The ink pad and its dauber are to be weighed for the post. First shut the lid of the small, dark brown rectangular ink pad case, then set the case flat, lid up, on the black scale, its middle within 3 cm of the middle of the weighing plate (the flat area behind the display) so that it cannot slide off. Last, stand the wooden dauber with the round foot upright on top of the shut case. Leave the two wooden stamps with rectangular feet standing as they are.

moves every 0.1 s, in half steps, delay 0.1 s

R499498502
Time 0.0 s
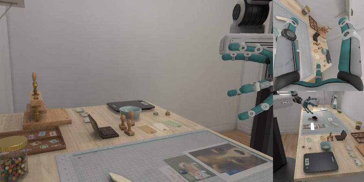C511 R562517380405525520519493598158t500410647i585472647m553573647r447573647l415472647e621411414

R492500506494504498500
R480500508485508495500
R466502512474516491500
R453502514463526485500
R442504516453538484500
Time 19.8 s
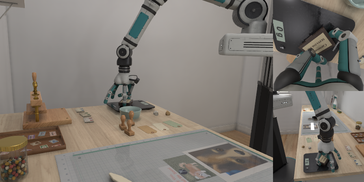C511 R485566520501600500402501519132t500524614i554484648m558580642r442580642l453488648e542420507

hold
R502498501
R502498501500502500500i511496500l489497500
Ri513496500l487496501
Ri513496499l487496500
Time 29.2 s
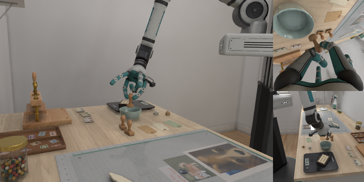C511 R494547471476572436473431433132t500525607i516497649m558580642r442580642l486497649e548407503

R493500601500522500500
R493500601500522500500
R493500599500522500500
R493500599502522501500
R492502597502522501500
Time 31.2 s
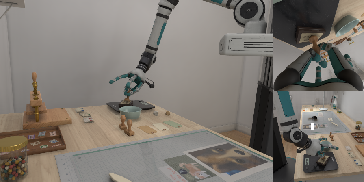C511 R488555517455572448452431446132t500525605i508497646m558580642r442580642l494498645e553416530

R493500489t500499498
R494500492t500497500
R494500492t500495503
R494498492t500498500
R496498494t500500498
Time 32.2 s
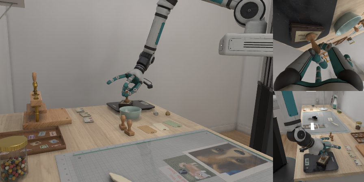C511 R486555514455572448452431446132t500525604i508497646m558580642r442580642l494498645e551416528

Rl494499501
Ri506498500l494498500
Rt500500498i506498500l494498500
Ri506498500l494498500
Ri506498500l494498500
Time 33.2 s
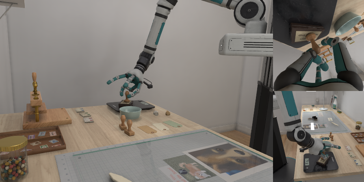C511 R486555514455572448452431446134t500528599i526492646m558580642r442580642l477493645e551416528

Rt500500498i508497501l492497501
Ri509497501l492497501
R507486504500502500500t500500499i509497501l491497501
R513470511t500500501i509497501l491497501
R519452519500504500500i509497501l491497501
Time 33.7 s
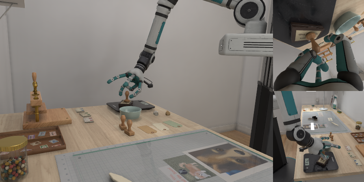C511 R487553515454572448452431446134t500528598i538488647m558580642r442580642l464488647e552415528

R521440524500506500500t500500502i509497500l491497500
R523438525500506500500t500500501i508497499l491497500
R521444520500504500500t500500499i508497499l491497500
R513466513498504499500i509497499l491497499
R505486504l491497499
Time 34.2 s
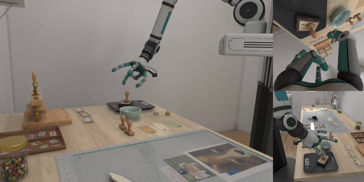C511 R491539521452573451449431448134t500528599i551483647m558580642r442580642l451484648e560403528

hold
Rt500500502
hold
hold
R508472507t500481525i487504500m469457504r531457504l513504500
R513444511502502501500t500449542i491503500m471460504r529460504l510503500
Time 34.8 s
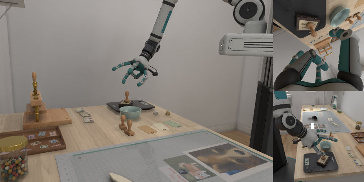C511 R492538521452572450449431449131t500527601i555482647m557578643r443578643l444482647e563401528

R514436513t500426540i496501500m480473500r520473500l504502500
R513444511500502500500t500438521i505499500m497496498r503496498l495499500
R509456510t500464506i509497500m504505500r496505500l491497500
R506468506500502500500t500480500i511497500m506508500r494508500l490497500
R505484504t500485500i511497500m507509500r493509500l489496500
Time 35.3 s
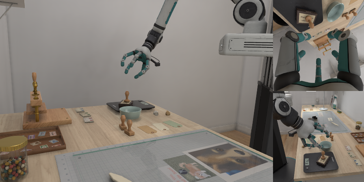C511 R495524524451573452448431449095t500446647i554482647m533546647r467546647l446483647e571391524

R502494501t500486500i511497500m507509500r493509500l489496500
Rt500488500i511496500m507509500r493509500l489496500
Rt500489499i511496499m507509499r493509499l489497499
Rt500488499i511496499m506509499r494509499l489497499
Rt500489500i511497500m506509500r494509500l489497500
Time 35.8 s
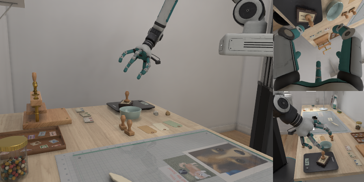C511 R495523524451573452448431449129t500427647i569478647m543558647r457558647l431477647e571391524

Rt500490500i511497500m507509500r493509500l489496500
Rt500492500i509497500m506508500r494508500l491497500
Rm504505500r496505500
Rt500497500
hold
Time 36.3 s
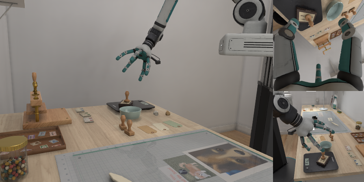C511 R495523524451573452448431449158t500411646i585473646m553572646r447572646l415473646e571391524

hold
hold
hold
hold
hold
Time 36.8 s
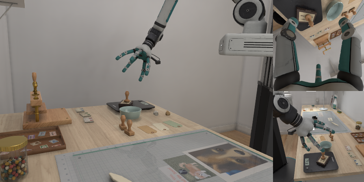C511 R495523524451573452448431449158t500410646i585472646m553573647r447573647l415472647e571391524

hold
hold
hold
hold
hold
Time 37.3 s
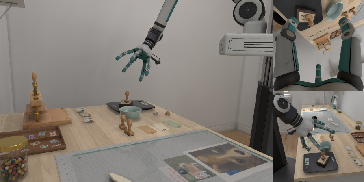C511 R495523524451573452448431449158t500410646i585472646m553573647r447573647l415472647e571391524

done
